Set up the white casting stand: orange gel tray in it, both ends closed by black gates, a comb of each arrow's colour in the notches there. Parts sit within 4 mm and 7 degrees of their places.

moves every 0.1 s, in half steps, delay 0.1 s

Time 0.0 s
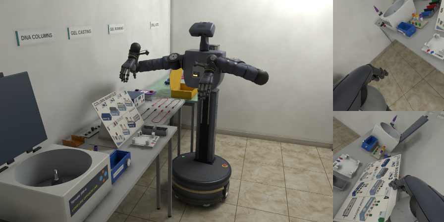C519 R440604715500600500458500409096t515488623i521606624m504606625r487607622l472604602e437601802 L557616656500600500542500591096t515512623i521394624m504394625r487393622l472396602e644590665

hold
Lm500502500
Li498500500m500519499r500511501l500502501
Li496500500m500544485r500542494l502524507
Li495500500m501554462r502563467l506554496
Lm502539457r503549448l507560468
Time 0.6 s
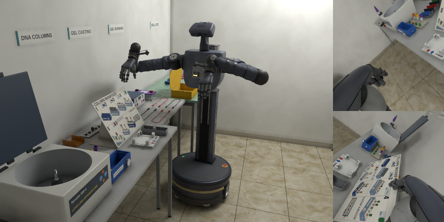C519 R440604715500600500458500409096t515488623i521606624m504606625r487607622l472604602e437601802 L557616656500600500542500591080t515512623i517394624m505440608r488439612l474425609e644590665

Li498500500m502516470l505537455
Lm501504488l501510466
Lm500501494l500500486
Lm500500496r500500498l500498495
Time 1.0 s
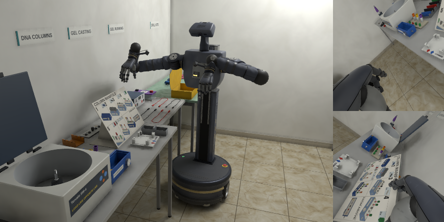C519 R440604715500600500458500409096t515488623i521606624m504606625r487607622l472604602e437601802 L557616656500600500542500591072t515512623i515395624m506456577r490460570l478462563e644590665

R500494500 L500494500m500500497r500499496l500499497
R500480500e500482500 L500480500e500482500
R500464500e499462502 L500464500r500500498e500464500
R502452501e499458497 L501452503r500500499e500456500
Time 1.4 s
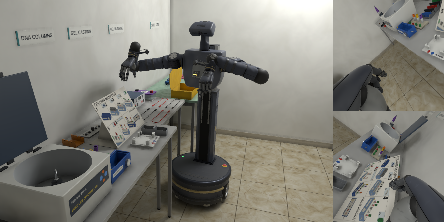C519 R440600714500600500458500409096t515488623i521606624m504606625r487607622l472604602e437597802 L556612656500600500542500591072t515512623i515394624m506456575r490460567l478461560e644586665

R501454503e500464494 L501454503e498460499
R500454500e499460496 L500454500e498458499
R499464497e500460500 L501464498e500460500
R500476500e501464509 L500476500e504468501
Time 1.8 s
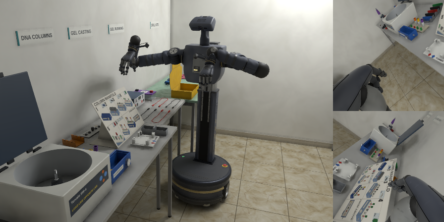C519 R440590715500600500458500409096t515488623i521606624m504606625r487607622l472604602e437588801 L557602656500600500542500591072t515512623i515394624m506456575r490460566l478461560e644577665

Re502478507 L500490500e503482503
hold
R500500500
hold
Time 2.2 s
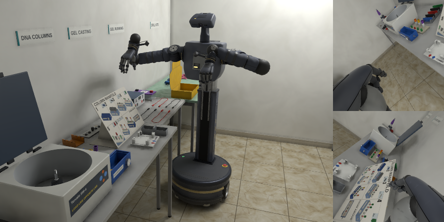C519 R440589715500600500458500409096t515488623i521606624m504606625r487607622l472604602e437586802 L557601656500600500542500591072t515512623i515394624m506456575r490460566l478461560e644575665

hold
B502500502
B512500510
B525500520
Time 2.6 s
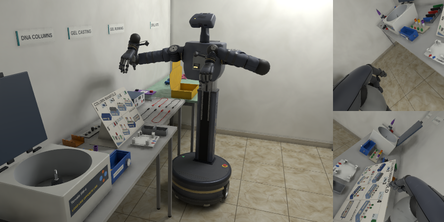C519 R440589713500600499459499409096t515488623i521606624m504606625r487607622l472604602e436586799 L557600655500600500541500591072t515512623i515394624m506456575r490460566l478461560e645575664

B531501526
R497506484 L498506487 B526501522
L501502496
R504492514 B502500500
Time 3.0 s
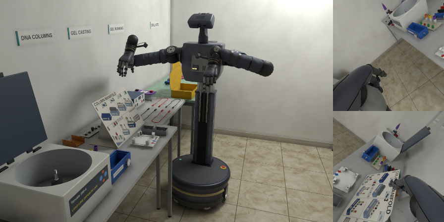C519 R440590691500600501464501407096t515488623i521606624m504606625r487607622l472604602e431586781 L560602641500600501536499593072t515512623i515394624m506456575r490460566l478461560e648575659

B500500499
L503490520 B501500501
B503500502
B505500504
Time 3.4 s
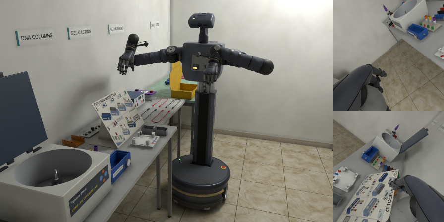C519 R441588696500600499464499407096t515488623i521606624m504606625r487607622l472604602e431586781 L561600645500600499536501593072t515512623i515394624m506456575r490460566l478461560e647575659

R498506487 B506500505
B506500506
B506500506
B507500506
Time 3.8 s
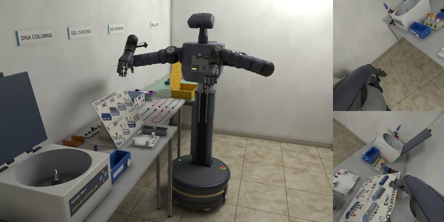C519 R441589690500600500466500406096t515488623i521606624m504606625r487607622l472604602e430586776 L562601641500600500534500594072t515512623i515394624m506456575r490460566l478461560e648575657

B508500506
B509500507
B509500508
B510500508
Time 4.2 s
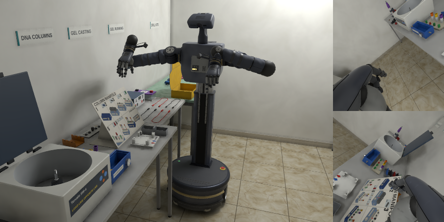C519 R441589683500600500468500405096t515488623i521606624m504606625r487607622l472604602e429586769 L563601637500600500532500595072t515512623i515394624m506456575r490460566l478461560e649575655

B510500508
B510500508
B510500509
B511500509
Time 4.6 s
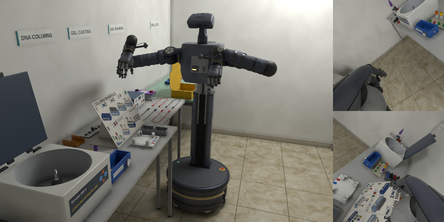C519 R442589676500600500470500405096t515488623i521606624m504606625r487607622l472604602e427586762 L565601633500600500530500595072t515512623i515394624m506456575r490460566l478461560e651575653

B511500509
B511500508
B511500508
B510500509
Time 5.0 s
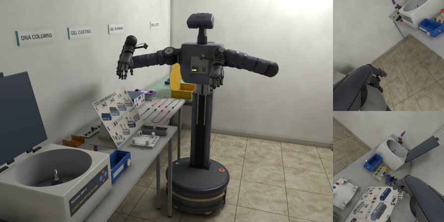C519 R443589668500600500472500404096t515488623i521606624m504606625r487607622l472604602e426586753 L567601628500600500528500596072t515512623i515394624m506456575r490460566l478461560e652575651

B510500509
B510500508
B510500507
B509500507
